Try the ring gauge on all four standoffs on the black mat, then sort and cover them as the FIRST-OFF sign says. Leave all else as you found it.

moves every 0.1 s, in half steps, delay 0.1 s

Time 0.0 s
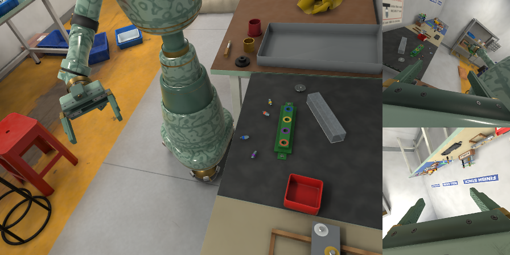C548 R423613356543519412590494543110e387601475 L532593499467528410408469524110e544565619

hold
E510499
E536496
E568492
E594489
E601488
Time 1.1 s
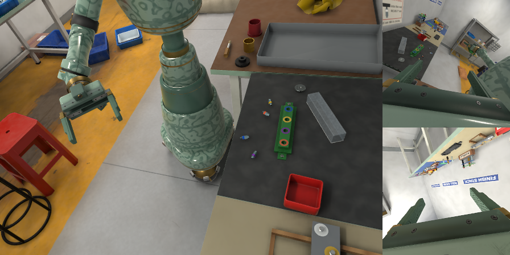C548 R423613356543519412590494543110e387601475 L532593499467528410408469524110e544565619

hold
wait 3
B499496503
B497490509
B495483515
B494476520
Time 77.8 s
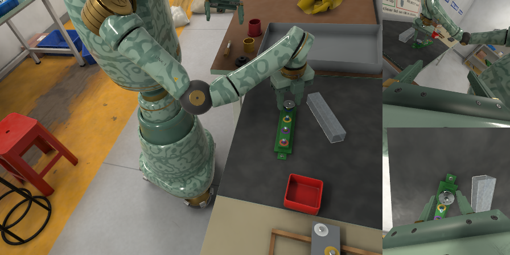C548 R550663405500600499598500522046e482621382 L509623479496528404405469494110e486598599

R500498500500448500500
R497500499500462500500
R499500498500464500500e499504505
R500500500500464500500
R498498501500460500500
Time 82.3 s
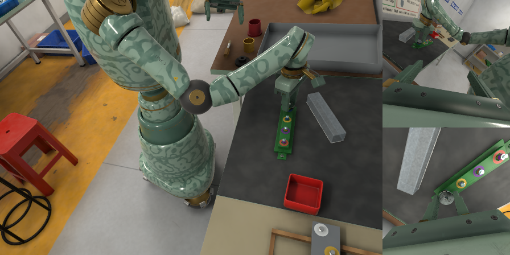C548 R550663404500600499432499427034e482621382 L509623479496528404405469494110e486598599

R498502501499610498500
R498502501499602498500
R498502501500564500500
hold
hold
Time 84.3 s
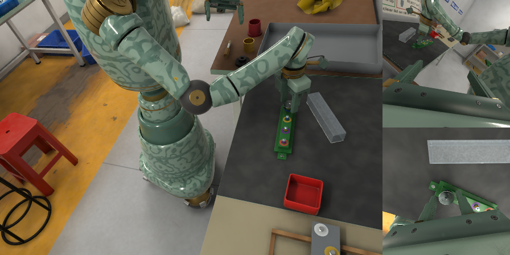C548 R550663404500600499543499410046e482621382 L509623479496528404405469494110e486598599

R498500501499390503500
R497500499498390501500
R499498498500388500500e499502503
R500498500501388502500
R498500501501390502500
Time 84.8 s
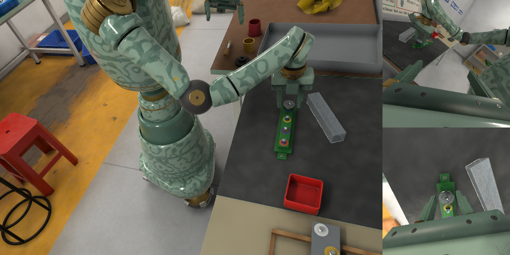C548 R550663404500600499600500491046e482621382 L509623479496528404405469494110e486598599

R500500500500396500500
R500500500500420500500
R500498500500448500500e500504504
R500498500500462500500
R498500501500464500500
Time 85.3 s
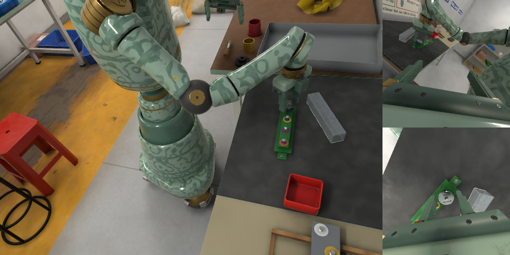C548 R550663404500600499579501561046e482621382 L509623479496528404405469494110e486598599

R497500499500464500500
R499500498500458500500
R500498500501434502500
R500498500499406503500
R500498500500392500500e499504503
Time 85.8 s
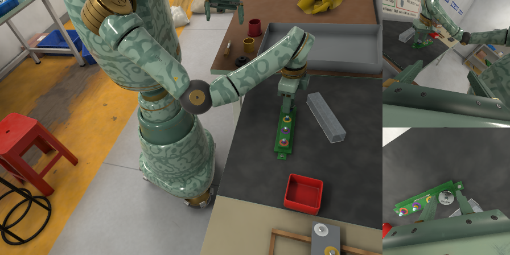C548 R550663404499600499540501592046e482621382 L509623479496528404405469494110e486598599

R498500501500390500500
R498500501501390502500
R500498500501390502500
R500498500501388502500e499502503
R500498500500398500478
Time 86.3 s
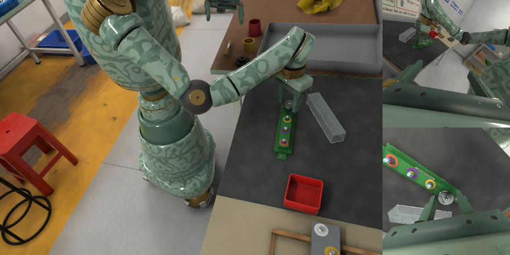C548 R550663404499600499442500581046e482621382 L509623479496528404405469494110e486598599

R498500501500438500500
R497500499500486500500
R497500499500542500500
R497500499500588500500
R497500499500608500500e500502504
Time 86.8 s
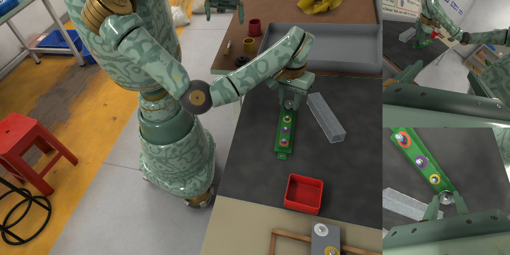C548 R550663404500600499424500565034e482621382 L510623479496528404405469494110e486598599

R498500501500612500500
R498500501499612498500
R498500501499610498500
R497500499500610500500
R498500501500610500500e499502503
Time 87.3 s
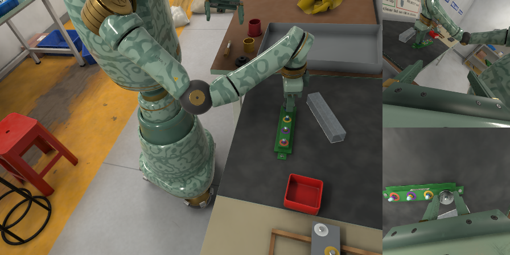C548 R550663404500600499525501597034e482621382 L509623479496528404405469494110e486598599

R498500501500612500500
R498500501499610498500
R498500501499610498500
R498500501502610499500e498504504
R498500501502610499500
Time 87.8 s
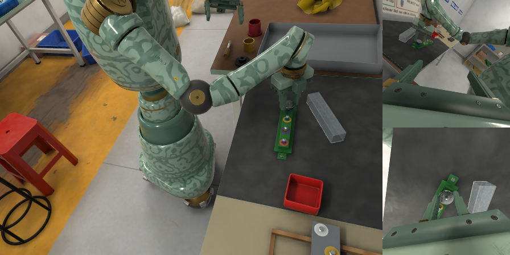C548 R550663404500600498596501528034e482621382 L509623479496528404405469494110e486598599

R498500501500610500500
R498500501500610500500
R500500500501610497500
R500500500499610498500e498504504
R500502500500610500500
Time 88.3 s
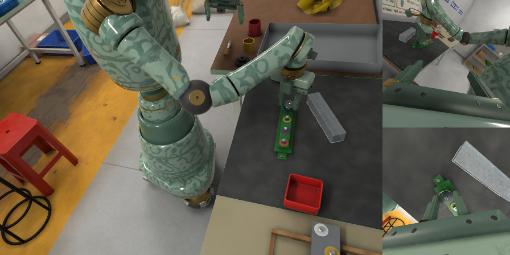C548 R550663404500600499573499432034e482621382 L509623479496528404405469494110e486598599

R500502500500610500500
R498502501501610497500
R500502500501610497500
R500502500499610498500e499504505
R499502498500612500500
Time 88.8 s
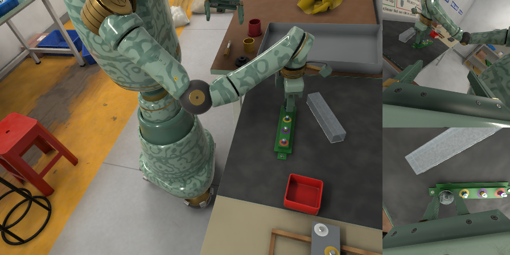C548 R550663404500600499479499402034e482621382 L509623479496528404405469494110e486598599

R499502498499610498500
R499502498499610498500
R499502498499610498500
R499502498499610498500e498506504
R497502499499602498500
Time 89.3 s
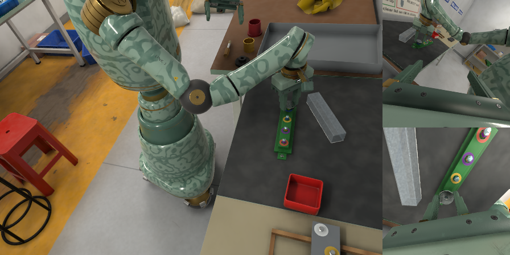C548 R550663404500600499405499468034e482621382 L509623479496528404405469494110e486598599

R497502499500564500500
R499502498500524500500
hold
hold
R499502498500498500512
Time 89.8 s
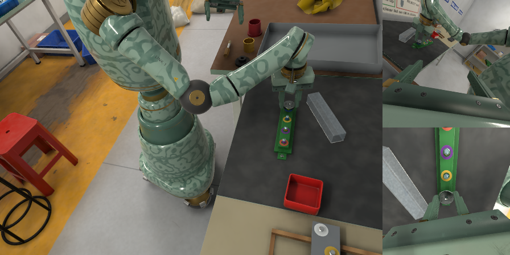C548 R550663405500600499400500507034e482622383 L509623479496528404405469494110e486598599

R499502498500490500500
R499500498500452500500
R498498501501412502500
R498498501499394503500
R500500500500390500500e500502504
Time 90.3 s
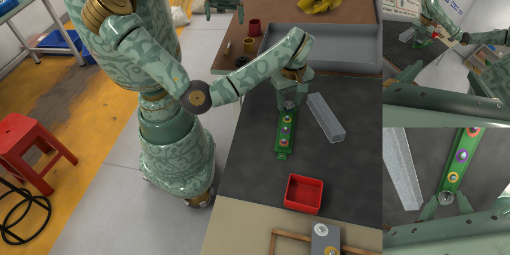C548 R550664404499600499407499464046e482621382 L509623479496528404405469494110e486598599

R500498500500390500500
R498498501501390502500
R499500498499390503500
R500500500500390500500e499502503
R500498500500390500500
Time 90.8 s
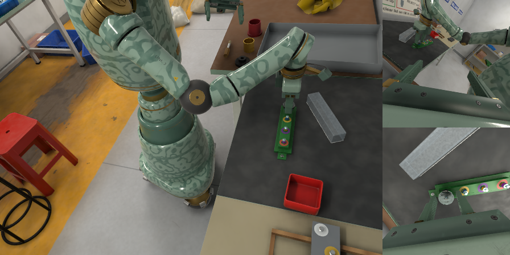C548 R550664404499600499484499401046e482621382 L509623479496528404405469494110e486598599

R498498501501390502500
R500500500499390503500
R500500500500390500500e499504503
R500498500500390500500
R498498501501390502500
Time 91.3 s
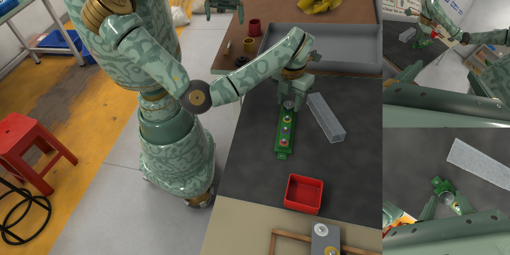C548 R550664405500600499576500435046e482621382 L509623479496528404405469494110e486598599

R499500498499390503500
R499500498500390500500e499502503
R500498500500390500500
R498498501500390500500
R500500500501390502500
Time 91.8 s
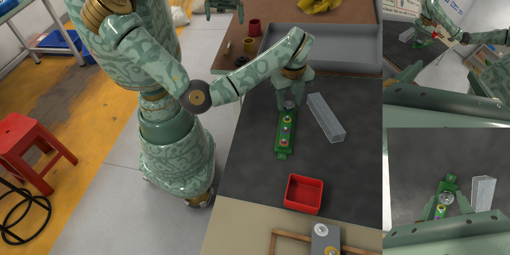C548 R550663404500600499597501523046e482621382 L509623479496528404405469494110e486598599

R500500500501390502500e501504502
R500498500500390500500
R498498501500390500500
R499498498500390500500
R500500500501392502500e499502503
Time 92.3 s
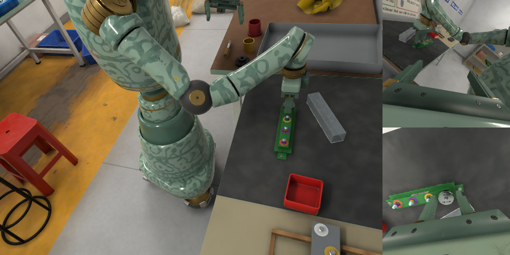C548 R550663404500600499521501598046e482621382 L509623479496528404405469494110e486598599

R500500500499390503500
R498500501500390500500
R498498501500390500500
R497498499501398502478e499502503
R500498500501438502500
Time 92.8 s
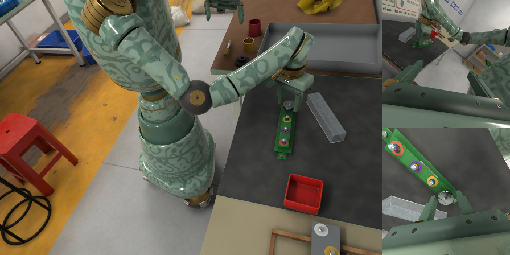C548 R550663404500600499427501568046e482621382 L509623479496528404405469494110e486598599

R500500500500486500500
R500500500499544498500
R500500500499588498500
R500500500499606498500
R500500500499608498500
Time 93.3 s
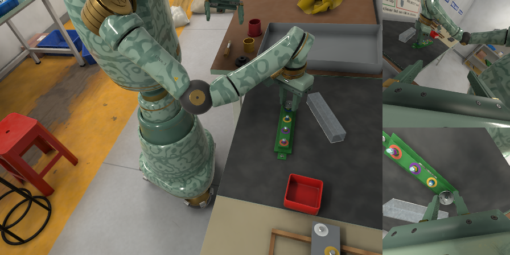C548 R550663404499600499447501585034e482621382 L509623479496528404405469494110e486598599

R500500500501610497500e498504504
R499500498501610497500
R499500498499610498500
R499500498500610500500
R499500498500610500500e500502504
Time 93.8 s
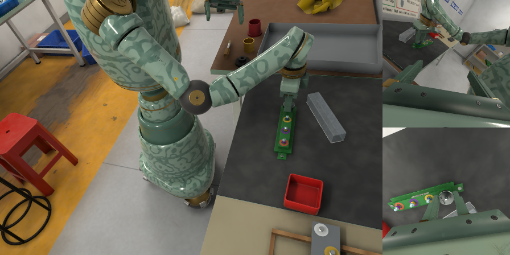C548 R550663405500600499545501589034e482621382 L509623479496528404405469494110e486598599

R499500498499612498500
R499500498497610499500
R499500498498604501500
R499500498500580500500
R497500499500552500500
